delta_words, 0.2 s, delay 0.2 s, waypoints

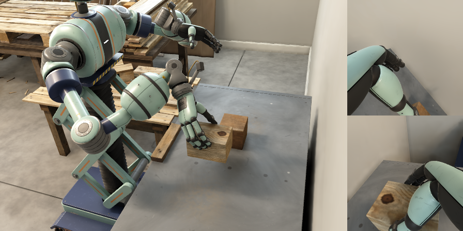R 62 621 781, 61 77 -16, -30 5 -95, 82, tips 15 -1 124, 20 96 125, 3 96 125, -13 96 122. L 82 516 1176, 31 34 -89, -89 -22 -39, 96, tips 15 12 123, 21 -106 124, 4 -106 125, -13 -107 122. Camera 788, -4 58 82, 100 8 0

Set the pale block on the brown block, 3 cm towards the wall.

R right 63 up 33 away 75 tipright 1 close 14t500540496i500476500m501488499r501494501 L up 1
